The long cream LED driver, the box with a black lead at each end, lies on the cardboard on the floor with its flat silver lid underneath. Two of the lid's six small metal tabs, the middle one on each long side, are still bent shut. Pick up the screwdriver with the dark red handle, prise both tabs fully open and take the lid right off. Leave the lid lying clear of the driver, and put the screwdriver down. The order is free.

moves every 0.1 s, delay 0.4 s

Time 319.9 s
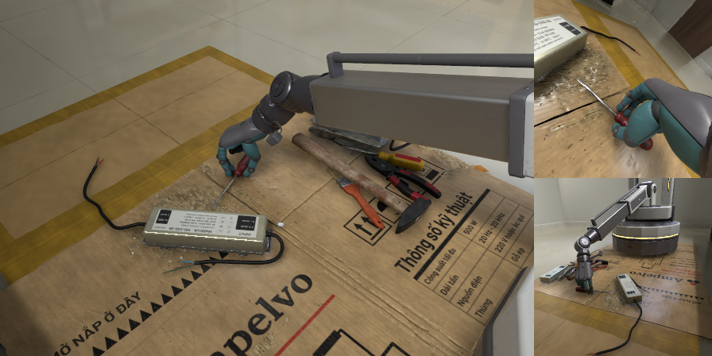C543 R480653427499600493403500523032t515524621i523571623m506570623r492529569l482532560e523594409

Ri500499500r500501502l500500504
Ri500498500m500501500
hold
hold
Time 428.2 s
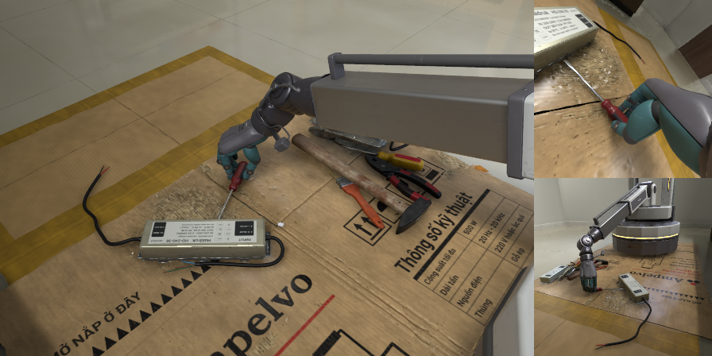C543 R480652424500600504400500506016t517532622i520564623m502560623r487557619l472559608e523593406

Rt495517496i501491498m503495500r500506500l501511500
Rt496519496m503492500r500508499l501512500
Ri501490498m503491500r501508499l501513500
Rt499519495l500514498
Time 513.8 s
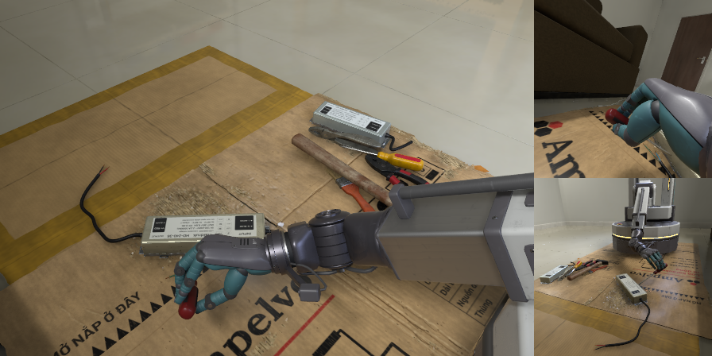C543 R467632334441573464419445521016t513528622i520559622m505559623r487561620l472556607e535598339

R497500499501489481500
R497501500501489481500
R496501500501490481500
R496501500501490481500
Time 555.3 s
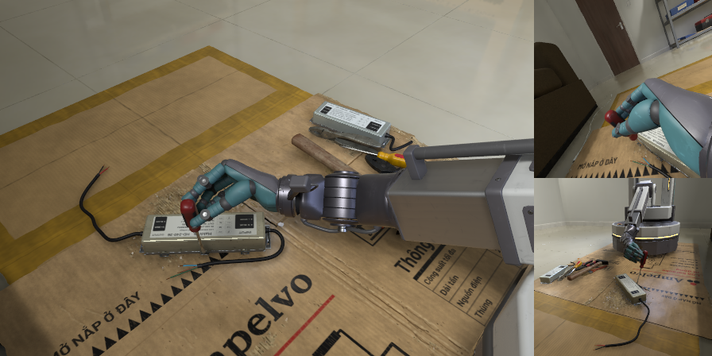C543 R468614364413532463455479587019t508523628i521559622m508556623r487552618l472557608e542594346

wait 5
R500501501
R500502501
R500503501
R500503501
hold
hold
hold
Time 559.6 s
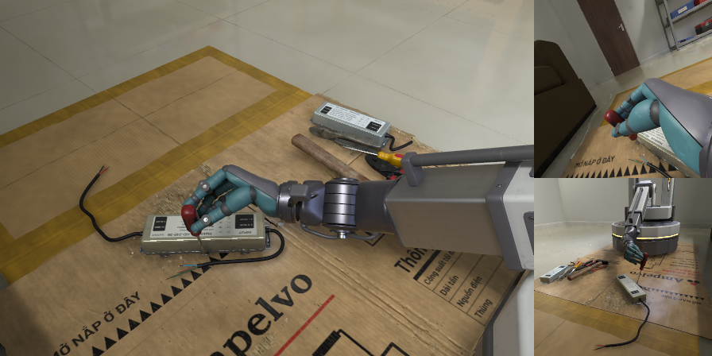C543 R468617363413534464455476586019t509524628i521559622m508556623r487552618l472557608e542597345

R500502495504501500500
R500502496503501500500
R500502496503500500500
R500502496503500501500
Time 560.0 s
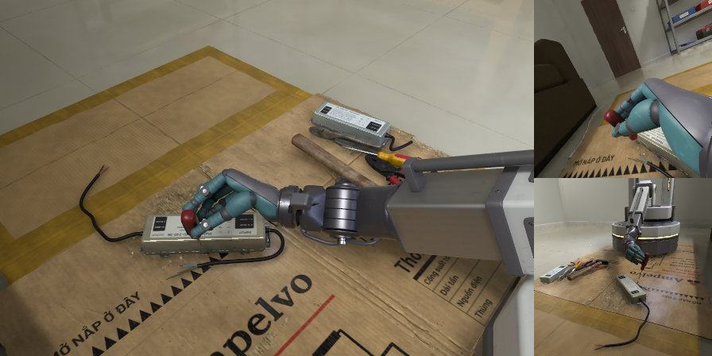C543 R468617361413535465455472585019t509524628i521559622m508556623r487552618l472557608e542597343

R500502496503500501500
R500502496503500500500
R500502495503500500500
R500502495503500500500
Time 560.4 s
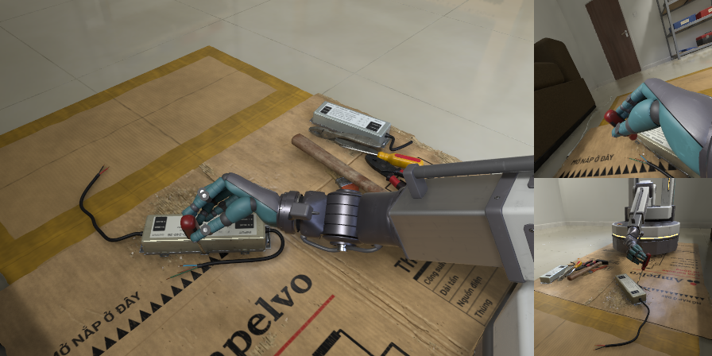C543 R468618359413537468456468584019t509524628i521559622m508556623r487552618l472557608e542598341

R500502496503500500500
R500502496503500500500
R500502496503500500500
R500502496503500500500
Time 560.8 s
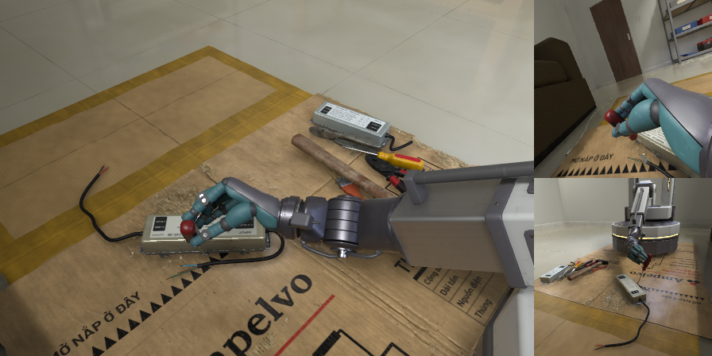C543 R468618357412537470456464582019t509523628i521559622m508556623r487552618l472557608e542599339

hold
R500501499
hold
hold
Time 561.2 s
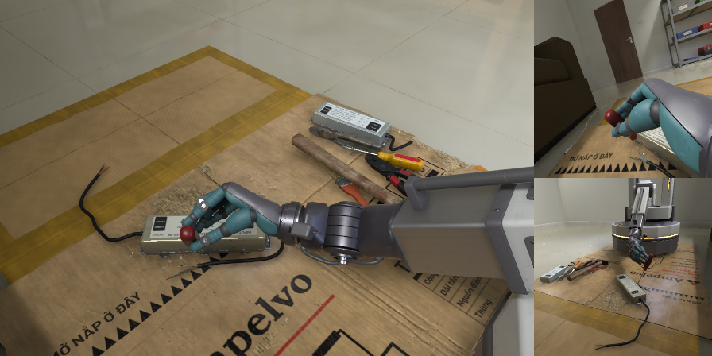C543 R468619356412539472456460581019t509523628i521559622m508556623r487552618l472557608e542599338

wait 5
R500501498501500500500
R500502497503500500500
R500503496503500500500
R500503496503499500500
R500503496503499500500
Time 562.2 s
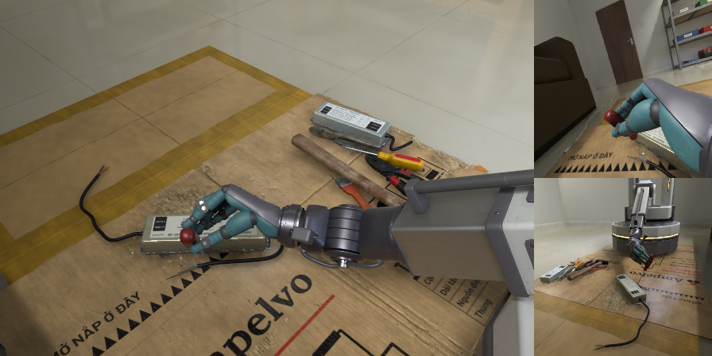C543 R468619355412539472457459580019t509523628i521559622m508556623r487552618l472557608e542600337

R500503496503499500500
R500503496503499500500
R500503496503500500500
R500503496503500500500
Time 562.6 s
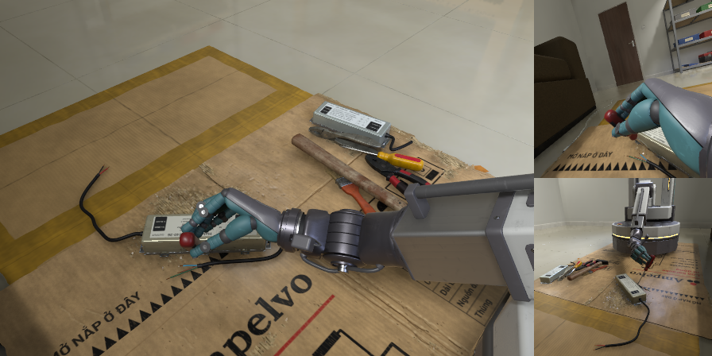C543 R468620354412540474456456578019t509524628i521559622m509556623r487552618l472557608e542601336

R500503497
R500502498501499500500
hold
hold
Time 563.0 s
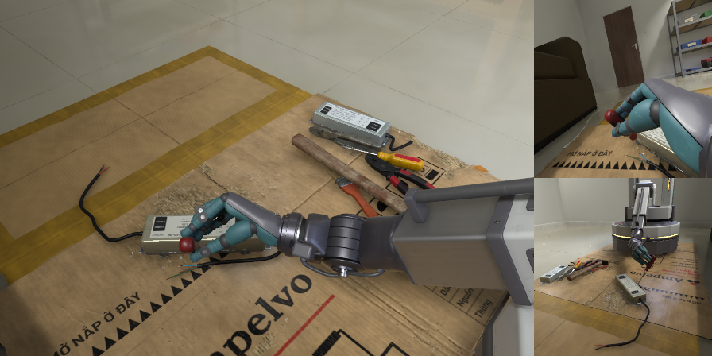C543 R468621352412541476456452576019t509524628i521559622m509556623r487552618l472557608e542602334

hold
hold
hold
hold
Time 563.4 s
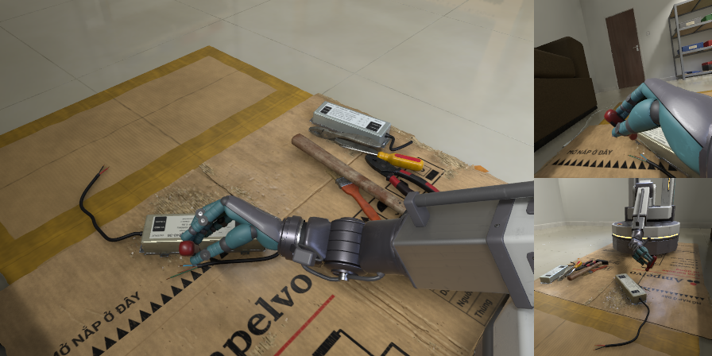C543 R468621351412542476456451575019t509524628i521559622m509557623r487552618l472557608e542602334

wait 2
R500502499501500499500
R500503497502499499500
R500504496503499499500
R500503497503499499500
hold
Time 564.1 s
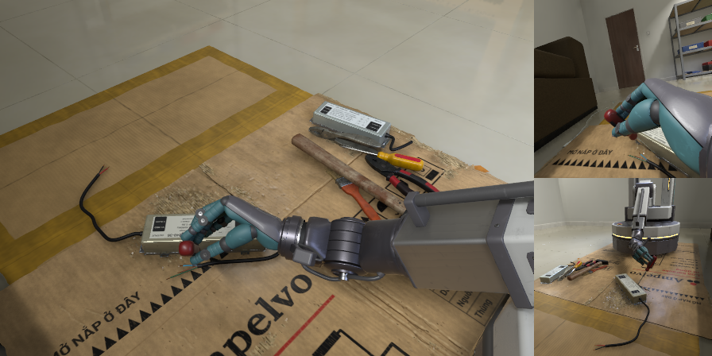C543 R469621351413542476455450574019t509524628i521559622m509557623r487552618l472557608e542602334

hold
R500502500
hold
hold
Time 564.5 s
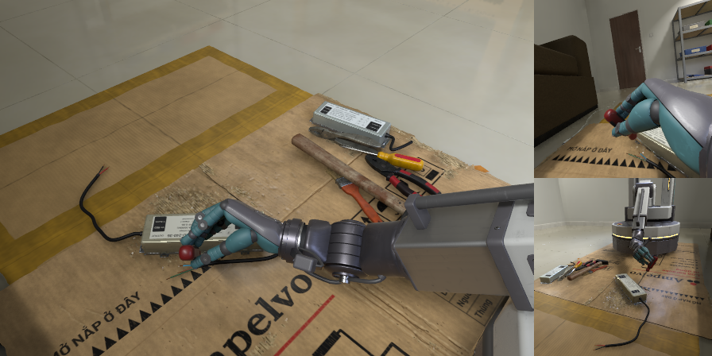C543 R469622350413544477454448572019t509524628i521560622m509557623r487552618l472557608e542602334

hold
hold
Rt499516498
hold
hold
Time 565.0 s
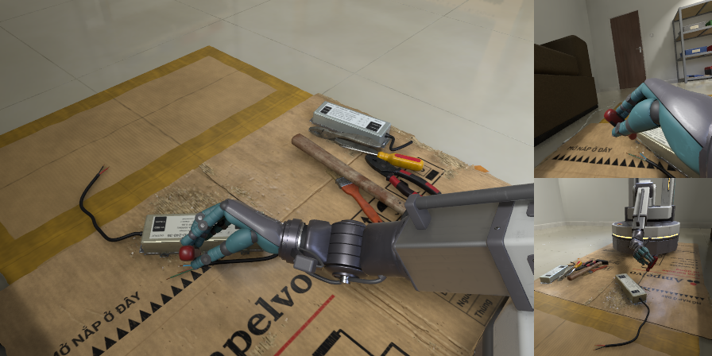C543 R469622350413544476454448572019t509524628i521560622m509557623r487552618l472557608e542602334

Ri499498500
R499502500500499499500i499497499
R499503498502498498500
R499503497503497498500i500498500
R500504497503496498500
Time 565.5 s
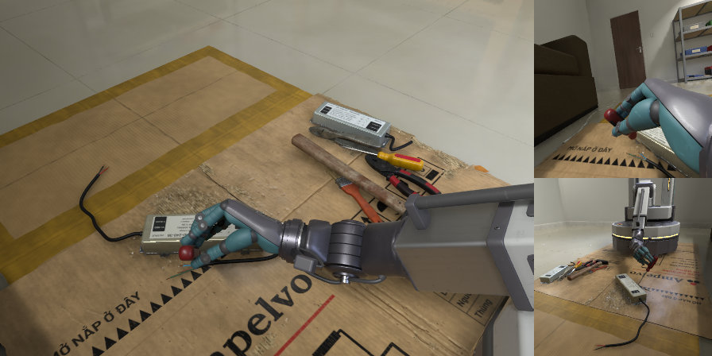C543 R469622350413544476454448572019t509525627i521560622m509557623r487552618l472557608e542602334

R500503498503496497500
R500503498503497497500
R499503498503497497500
R500503498503497498500
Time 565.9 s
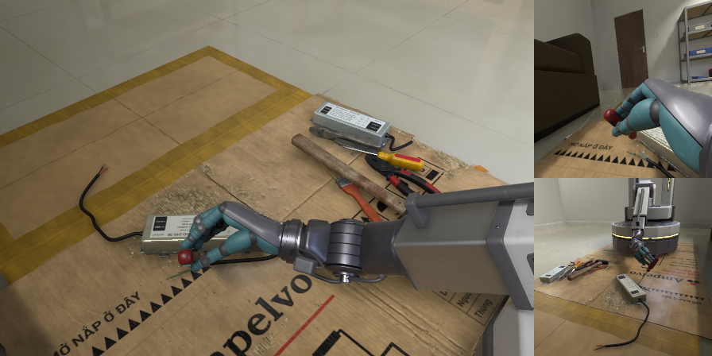C543 R469623349415547475450447568018t509525628i521559622m509557623r487552618l472557608e542602334

R500502499502497498500
hold
hold
hold
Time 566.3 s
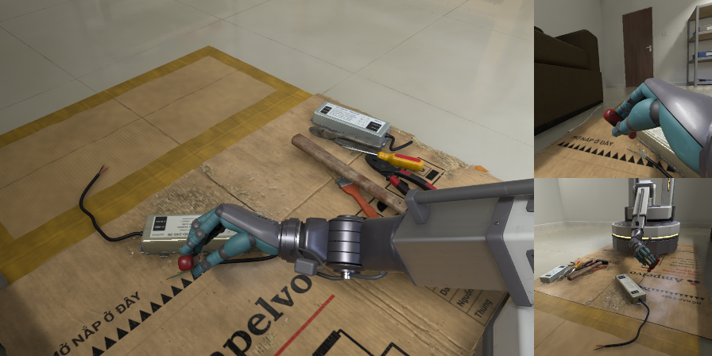C543 R468624347418551473445446563018t509525628i521559622m509557623r487552618l472557608e542601335

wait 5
R500502499501499499500
R500503498503498498500
R500503497503498498500
R499504497503498498500
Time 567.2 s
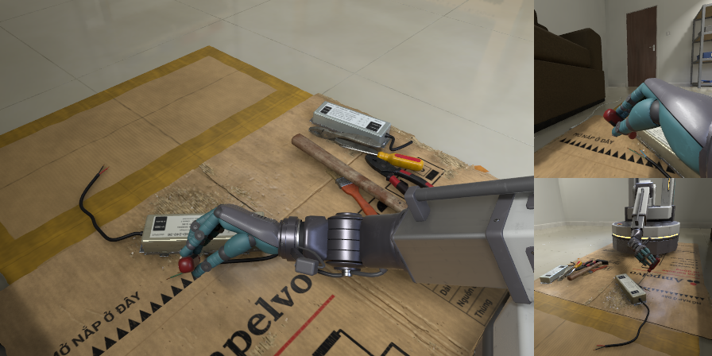C543 R469624347419552472443446562018t509525628i521559622m509557623r487552618l472557608e542601335

R499504497503497498500
R500503498503497498500
R500502499
R500501500501500499500
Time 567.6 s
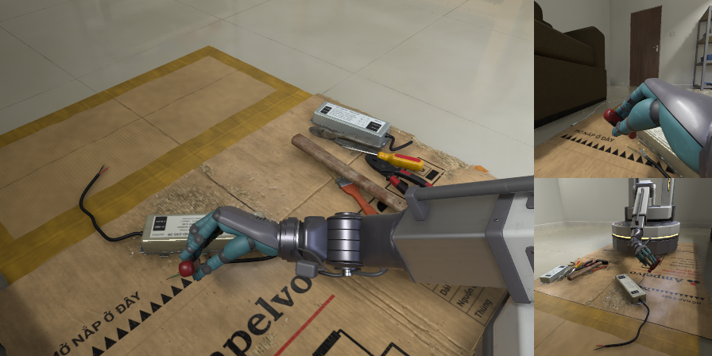C543 R468625346422555472440445558018t509525628i521559622m509557623r487552618l472557608e542600335

hold
hold
hold
hold
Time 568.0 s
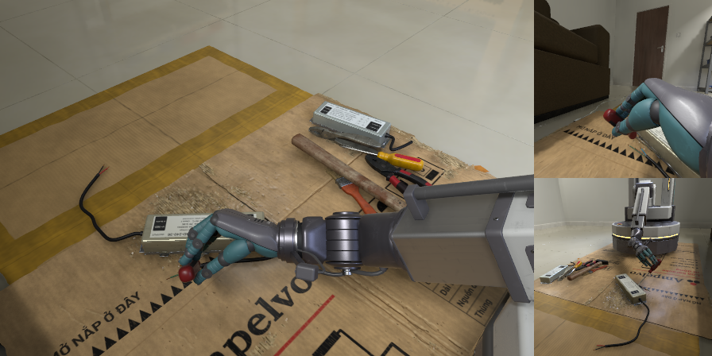C543 R468626345423558472438444555018t509525628i521559622m509557623r487552618l472557608e542600336

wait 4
R500499499
R500497497
R500494498499500500500
R500493500497500501500
R500493503495501501500
R500494506494501501500i499500500
R499494507494501500500i499500500
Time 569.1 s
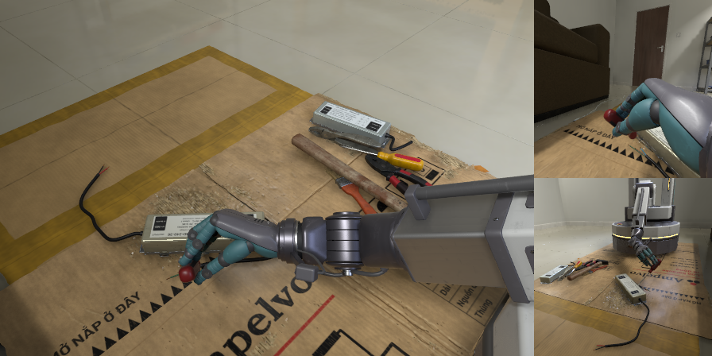C543 R468625344424558472438445555018t508525627i521559622m509557623r487552618l472557608e542599335

R499494508494501500500i501500500
R500494508494502500500i501500500
R500494508494502501500
R500495507494501501500i499500500
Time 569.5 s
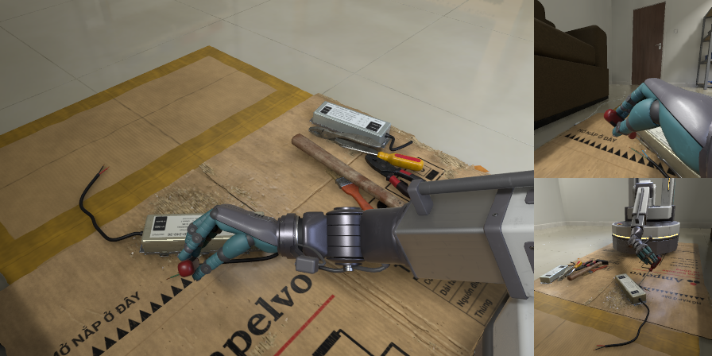C543 R468623346423555469439448560018t508525627i521559622m509557623r487552618l472557608e542597336

R500495507494501501500
R500495508494501500500
R499495509494501500500
R499495509494502500500
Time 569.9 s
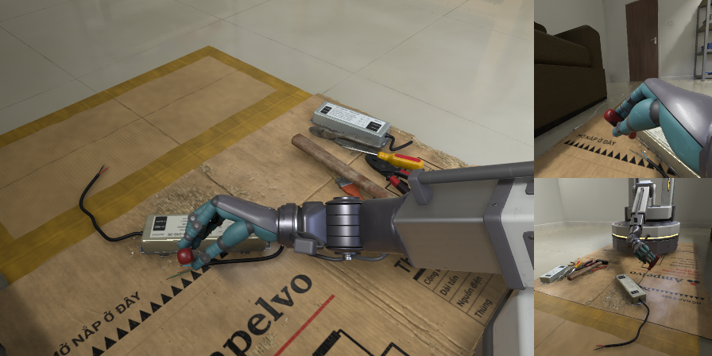C543 R468620349422552466441453565018t508525627i522559622m509557623r487552618l472557608e542596339

R500495508494502501500
R500495508494501501500
R500496508494501501500
R500496508494501500500
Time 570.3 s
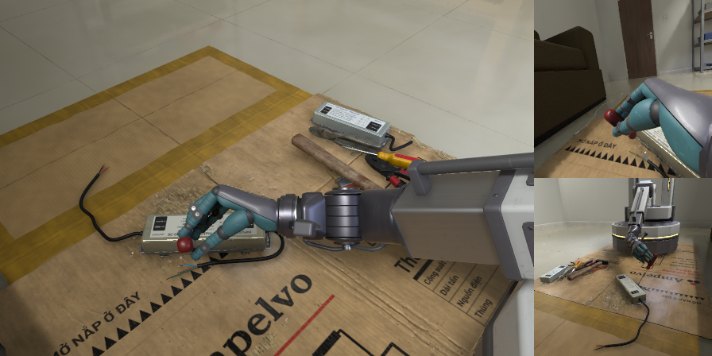C543 R468618352421549463442459570018t508525627i521559622m509557623r487552618l472557608e541594341

R500496509494502500500
R500496509494502500500
R500496509494501501500
R500497509494501501500
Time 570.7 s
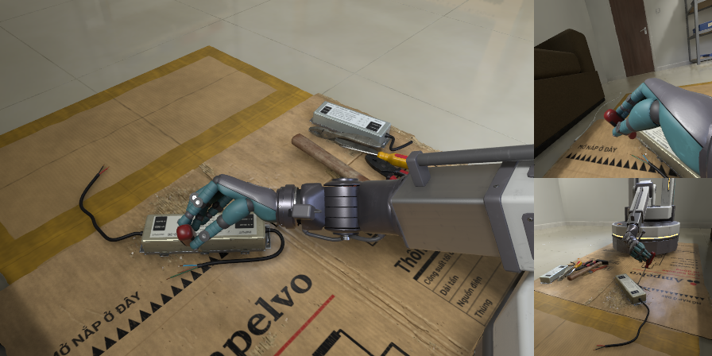C543 R468616355420544460443464574018t508525627i521559622m509557623r487552618l472557608e541593344

R500497509494501500500
R501497509494502500500
R501497509494502501500
R500498508494501501500
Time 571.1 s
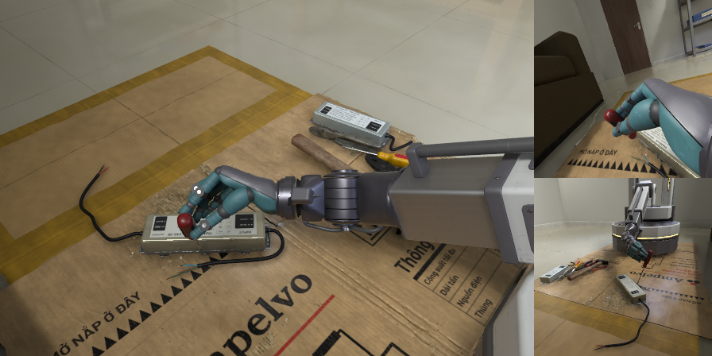C543 R468614359419540458445471578018t508525627i521559622m509557623r487552618l472557608e541592347

R500498507495501500500
hold
hold
hold
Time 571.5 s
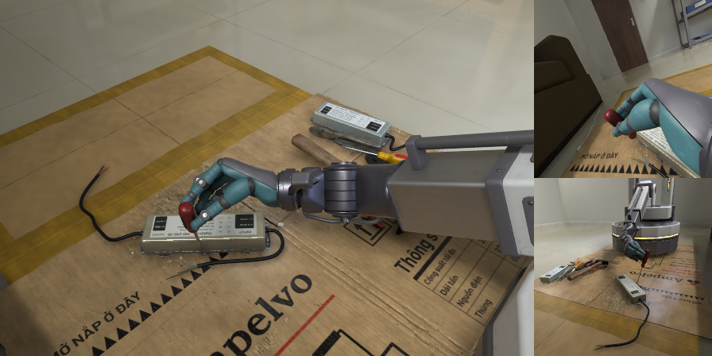C543 R468613362417536456447477582018t508525627i521559622m509557623r487552618l472557608e541592350

hold
hold
hold
hold
hold
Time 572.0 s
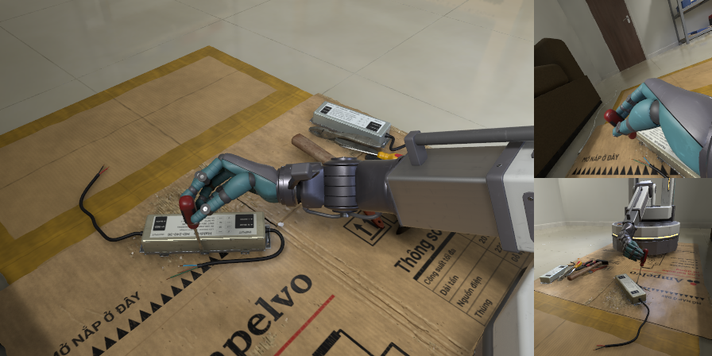C543 R468612364417535456447480583018t508525627i521559622m509557623r487552618l472557608e541591350

R500491503497502500500
R500482507495505500500
R500477510493506499500
R500478513492506499500
R500484520492505499500
R500491527493503500500
R499497532493502500500
R498500533493501500500
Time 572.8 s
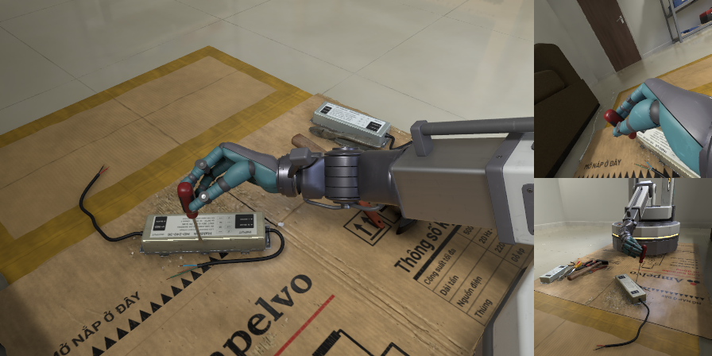C543 R468605367415532458453487587018t508525627i521559622m509557623r487552618l472557608e542583350

R498500533494500500500
R499500533494500500500
R499501533493500499500
R499503531494500499500
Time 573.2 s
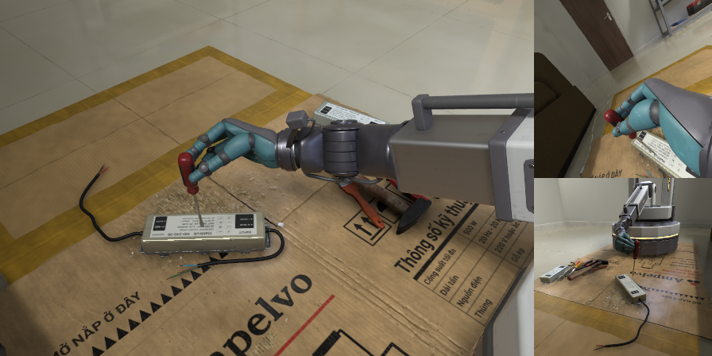C543 R468602378413528459456497590018t508525627i521559622m509557623r487552618l472557608e541582360

R499507525495501500500
R499512518495501500500
R500516511496500500500
R500517506497500500500
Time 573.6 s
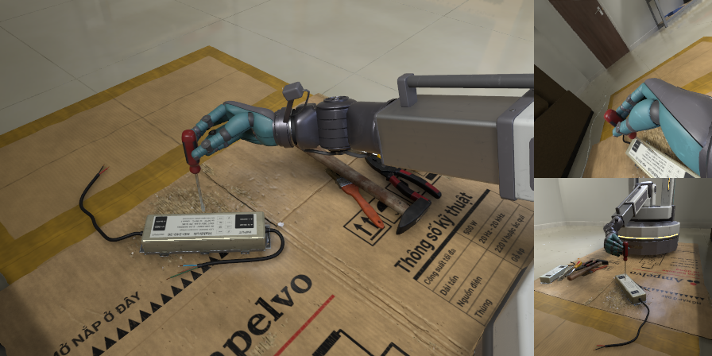C543 R467602391414525456456506589018t508525627i521559622m509557623r487552618l472557608e539582374

R500517503497500500500
R500516503
R500510502499500499500
hold
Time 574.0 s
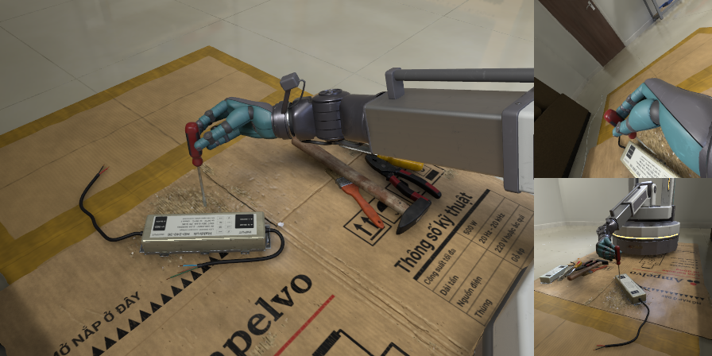C543 R467607398414522454456511589018t508525627i521559622m509557623r487552618l472557608e539587379

hold
hold
hold
hold
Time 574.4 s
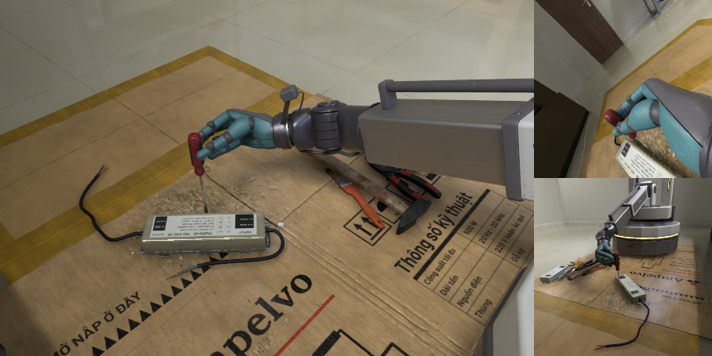C543 R467612399414521454456514589018t508525627i521559622m509557623r487552618l472557608e538591380

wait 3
R500501498
R500503495501500500500
R500504494502500500500
R500504495502500500500
R501502497
hold
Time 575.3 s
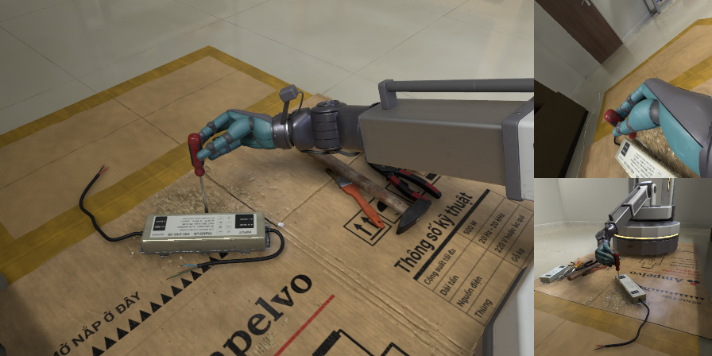C543 R467612398414521454456513589018t508525627i521559622m509557623r487552618l472557608e538591379

hold
hold
hold
hold
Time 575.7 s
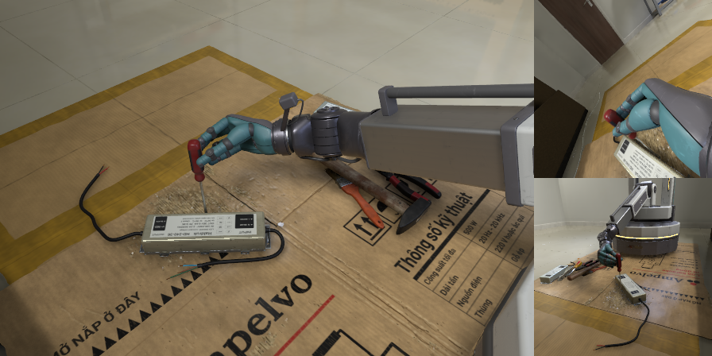C543 R467614397414523455456511589018t508525627i521559622m509557623r487552618l472557608e539592378

hold
hold
hold
R500501500
R500503500
R500504500
R500503500
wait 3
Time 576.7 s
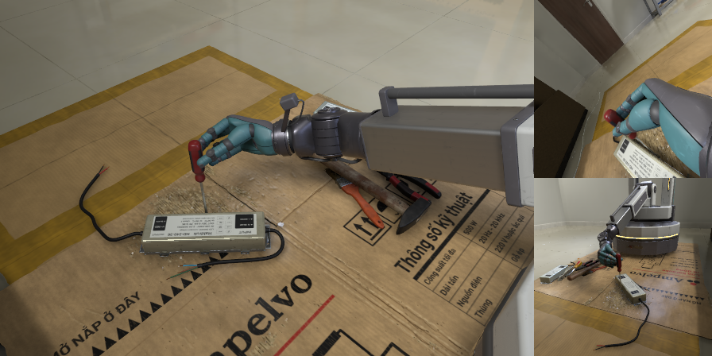C543 R467614397414522455456511589018t508525627i521559622m509557623r487552618l472557608e538593378

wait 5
R500502500
R500503500
R500503500
hold
hold
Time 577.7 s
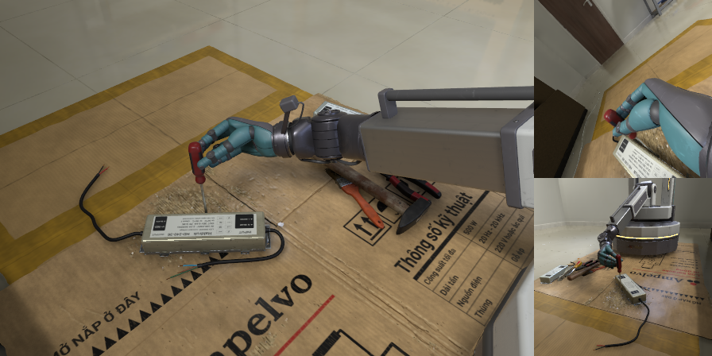C543 R467615397414523455456511589018t508525627i521559622m509557623r487552618l472557608e538593378

hold
hold
hold
hold
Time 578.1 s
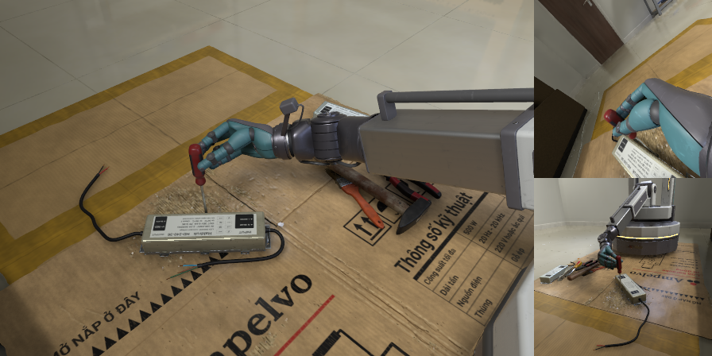C543 R467616397414523455456511589018t508525627i521559622m509557623r487552618l472557608e538594378

hold
hold
R500501500
R500503500
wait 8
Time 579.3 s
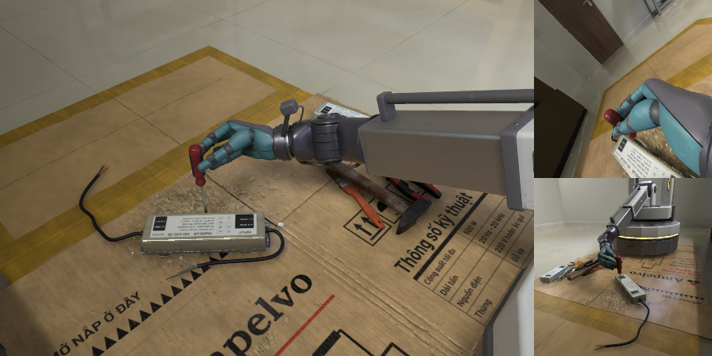C543 R467616397414522455456511589018t508525627i521559622m509557623r487552618l472557608e538594378

R500501501499500499500
R500502503498500499500
R499502505497500500500
R499502505496500500500
R500502505496500500500
R500502504497500500500
R500502504497500500500
R500502504496500500500
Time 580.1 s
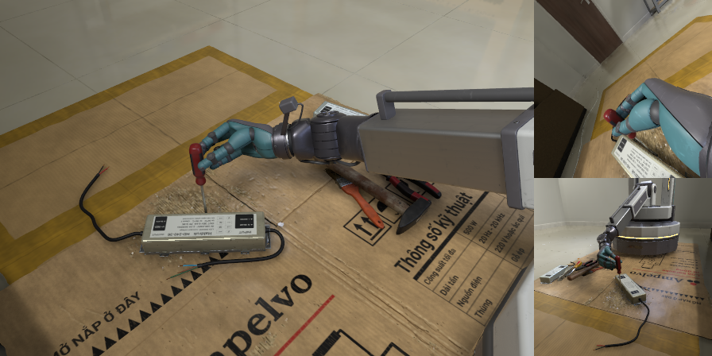C543 R467617398414521454456514589018t509525627i521559622m509557623r487552618l472557608e538594380

R500503505496500500500
R499503505497500499500
hold
hold
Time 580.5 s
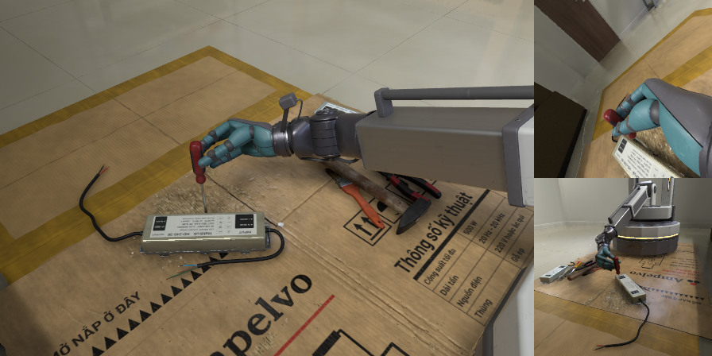C543 R467617400414519453456519588018t509525627i521559622m509557623r487552618l472557608e538595382

hold
hold
hold
hold
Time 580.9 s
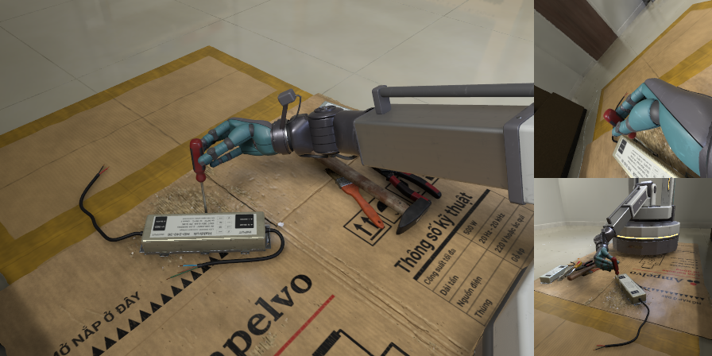C543 R467617401414518452456522587018t509525628i521559622m509557623r487552618l472557608e538595383

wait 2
R500502502498500500500
R500502503497500500500
R500502504497500500500
R500503504497500500500
R500503504497500500500
R500503504497499500500
R500503504497499500500
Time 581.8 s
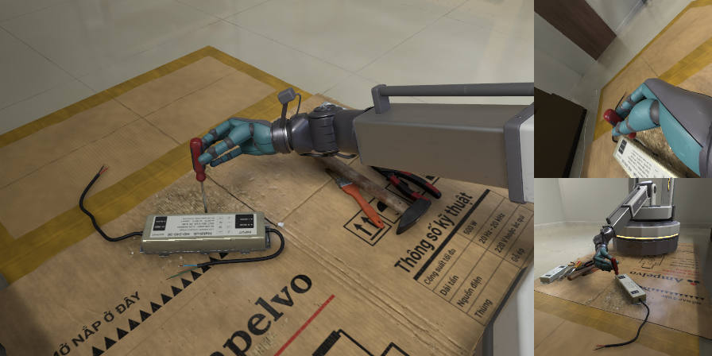C543 R467618402414516452456525587018t509525628i521559622m509557623r487552618l472557608e538595384

R500503504497500500500
hold
hold
hold
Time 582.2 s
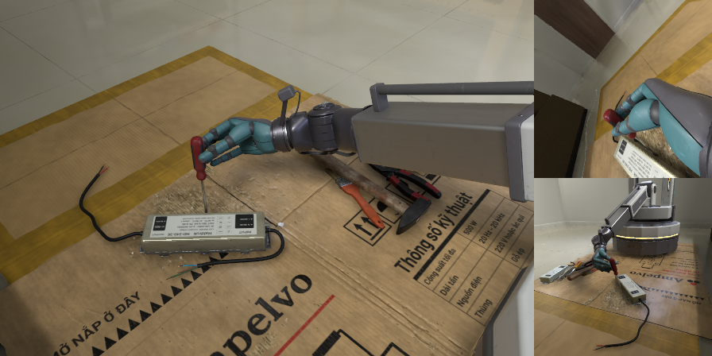C543 R467618404414514451456528585019t509525628i521559622m509557623r487552618l472557608e537596387

hold
hold
hold
hold
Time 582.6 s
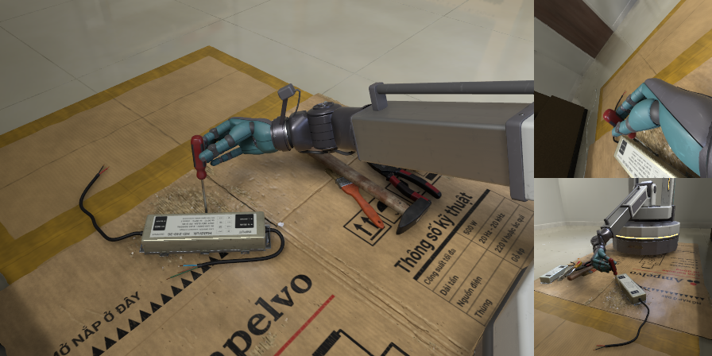C543 R467618404414513451456530585019t509525628i521559622m509557623r487552618l472557608e537596387

hold
R499502502499500499500
R499503504497500499500
R500504504497500500500
R500504504497500500500
R500504504497500500500
R500504504497500500500
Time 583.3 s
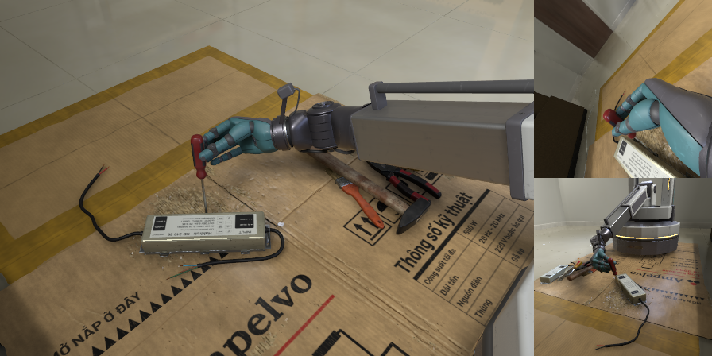C543 R467619405414513451456532584018t509525628i521559622m509557623r487552618l472557608e537596388

R500503503
hold
hold
hold
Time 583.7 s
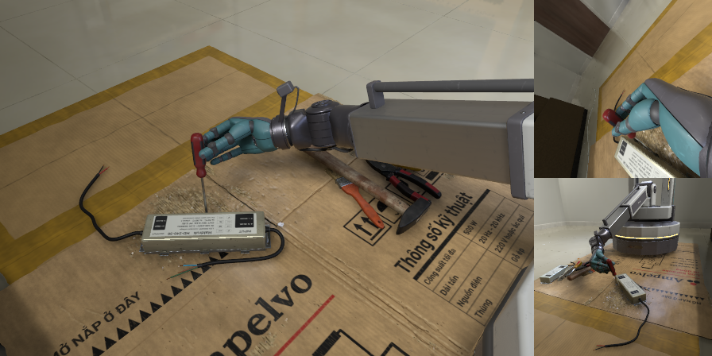C543 R467619407414510450456535583018t510525628i521559622m509557623r487551618l472557608e537597390

hold
hold
hold
hold
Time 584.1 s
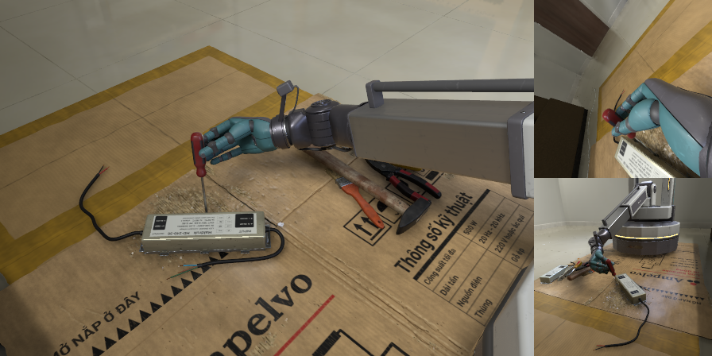C543 R467619407414510450456535583018t510525628i521559622m509557623r488551618l472557608e537597390

hold
hold
R500503502498500499500
R500504503
